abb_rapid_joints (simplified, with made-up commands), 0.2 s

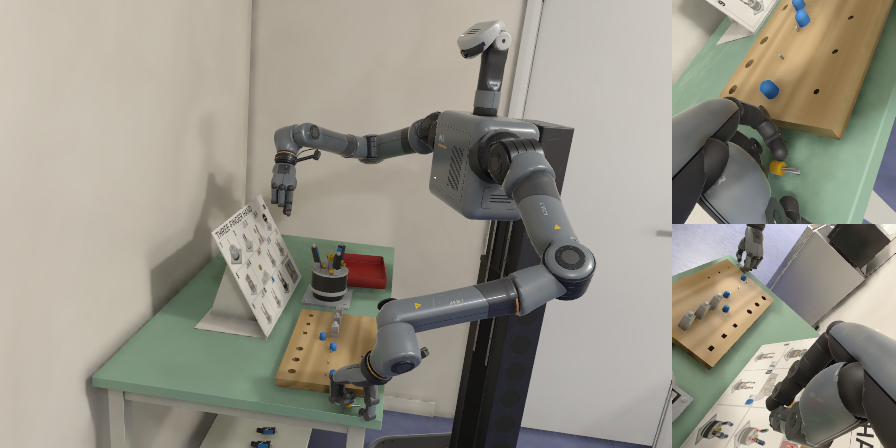R joints 33 63 -28 113 93 -72 -33, 528 -178 260, 0 0 -100, 23 97 0, 0, tips 14 38 123, 24 48 124, 6 44 69, -13 41 61. L joints -8 58 -13 95 88 -50 -61, 432 398 0, 0 1 -100, -59 81 0, 20, tips 17 -21 107, 26 -71 109, 6 -44 75, -13 -40 66. Torso joints 760. Base. Camera 692 1313 679, -20 -94 -29, -98 18 8
T_ROB_R: MoveAbsJ [33.1,63.0,-28.3,113.4,93.0,-71.5,-33.3], v10, fine, tool0;
T_ROB_R: g_MoveTo 0.0;
T_ROB_R: Set_thumb [14.3,38.5,122.7];
T_ROB_R: Set_index [23.6,48.2,124.1];
T_ROB_R: Set_middle [5.6,43.6,69.1];
T_ROB_R: Set_ring [-13.3,41.0,60.9];
T_ROB_L: MoveAbsJ [-8.2,57.6,-13.4,94.5,87.7,-50.4,-61.5], v10, fine, tool0;
T_ROB_L: g_MoveTo 20.2;
T_ROB_L: Set_thumb [17.3,-20.8,107.2];
T_ROB_L: Set_index [26.2,-71.2,109.2];
T_ROB_L: Set_middle [5.6,-43.8,74.7];
T_ROB_L: Set_ring [-13.1,-40.2,66.4];
Set_torso [759.7];
Set_base [0.0,0.0,0.0];

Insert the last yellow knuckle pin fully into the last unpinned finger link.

T_ROB_R: Set_thumb [15.6,42.3,122.2];
T_ROB_R: Set_index [23.6,50.2,124.3];
T_ROB_R: Set_middle [5.6,43.6,69.9];
T_ROB_R: Set_ring [-13.3,41.1,61.7];
T_ROB_L: MoveAbsJ [-7.4,57.4,-13.6,93.7,88.6,-51.4,-63.1], v20, fine, tool0;
T_ROB_L: g_MoveTo 13.7;
T_ROB_L: Set_thumb [17.2,-24.7,108.2];
T_ROB_L: Set_index [26.2,-66.3,109.2];
T_ROB_L: Set_middle [5.6,-43.4,74.9];
T_ROB_L: Set_ring [-13.1,-40.4,66.4];
